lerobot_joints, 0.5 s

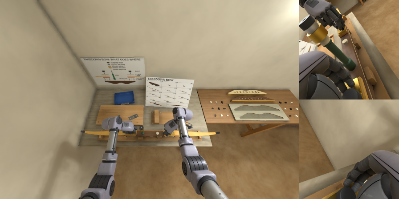R joints 27 -4 57 29 -102 -118, 462 -157 111, 1 0 -100, -52 85 0, 40, tips 15 19 124, 23 74 125, 5 74 125, -11 40 66, -27 37 59. L joints 14 -2 78 34 -86 -81, 463 152 112, -1 1 -100, -15 99 1, 39, tips 15 -20 124, 23 -74 125, 5 -73 125, -11 -40 66, -27 -38 59. Torso joints 719. Base. Head 0 58. Camera 229 0 968, 53 0 -85, 0 -100 0
{"right_j1.pos": 27.4, "right_j2.pos": -3.9, "right_j3.pos": 56.8, "right_j4.pos": 28.9, "right_j5.pos": -101.9, "right_j6.pos": -117.7, "right_grip.pos": 41, "right_thumb_x.pos": 14.9, "right_thumb_y.pos": 19.2, "right_thumb_z.pos": 124.0, "right_index_x.pos": 22.9, "right_index_y.pos": 73.9, "right_index_z.pos": 125.4, "right_middle_x.pos": 5.0, "right_middle_y.pos": 73.5, "right_middle_z.pos": 125.1, "right_ring_x.pos": -11.3, "right_ring_y.pos": 40.1, "right_ring_z.pos": 65.9, "right_little_x.pos": -27.0, "right_little_y.pos": 37.4, "right_little_z.pos": 59.0, "left_j1.pos": 13.9, "left_j2.pos": -2.4, "left_j3.pos": 78.0, "left_j4.pos": 33.5, "left_j5.pos": -86.2, "left_j6.pos": -81.1, "left_grip.pos": 40, "left_thumb_x.pos": 15.2, "left_thumb_y.pos": -20.0, "left_thumb_z.pos": 124.2, "left_index_x.pos": 22.9, "left_index_y.pos": -74.2, "left_index_z.pos": 125.2, "left_middle_x.pos": 5.0, "left_middle_y.pos": -73.5, "left_middle_z.pos": 125.3, "left_ring_x.pos": -11.3, "left_ring_y.pos": -40.3, "left_ring_z.pos": 65.8, "left_little_x.pos": -27.1, "left_little_y.pos": -37.8, "left_little_z.pos": 58.9, "t1.pos": 718.8, "forward.pos": 0.0, "left.pos": 0.0, "turn_left.pos": 0.0, "pan.pos": 0.0, "tilt.pos": 57.9}

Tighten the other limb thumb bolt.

{"right_j1.pos": 41.5, "right_j2.pos": -9.6, "right_j3.pos": 28.0, "right_j4.pos": 9.5, "right_j5.pos": -103.2, "right_j6.pos": -152.3, "right_grip.pos": 25, "right_thumb_x.pos": 14.9, "right_thumb_y.pos": 27.6, "right_thumb_z.pos": 124.4, "right_index_x.pos": 22.7, "right_index_y.pos": 66.7, "right_index_z.pos": 125.4, "right_middle_x.pos": 5.0, "right_middle_y.pos": 65.2, "right_middle_z.pos": 125.0, "right_ring_x.pos": -11.4, "right_ring_y.pos": 40.1, "right_ring_z.pos": 66.0, "right_little_x.pos": -27.0, "right_little_y.pos": 37.4, "right_little_z.pos": 58.9, "left_j1.pos": 2.5, "left_j2.pos": -7.1, "left_j3.pos": 90.0, "left_j4.pos": 19.0, "left_j5.pos": -65.7, "left_j6.pos": -47.4, "left_grip.pos": 25, "left_thumb_x.pos": 15.3, "left_thumb_y.pos": -28.1, "left_thumb_z.pos": 124.2, "left_index_x.pos": 22.6, "left_index_y.pos": -66.8, "left_index_z.pos": 125.1, "left_middle_x.pos": 5.0, "left_middle_y.pos": -65.8, "left_middle_z.pos": 125.3, "left_ring_x.pos": -11.4, "left_ring_y.pos": -40.3, "left_ring_z.pos": 66.0, "left_little_x.pos": -27.1, "left_little_y.pos": -37.8, "left_little_z.pos": 58.8, "t1.pos": 718.7, "forward.pos": 0.0, "left.pos": 0.0, "turn_left.pos": 0.0, "pan.pos": 0.0, "tilt.pos": 57.9}
